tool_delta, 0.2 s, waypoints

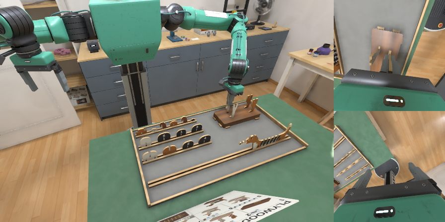R -426 296 504, 0 100 1, -100 0 7, 110. L 335 572 748, -2 100 -10, -33 9 94, 6. Base. Camera 687, -2 64 77, 100 3 0

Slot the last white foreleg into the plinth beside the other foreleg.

R500500500 L495502512499499500494 B500500500
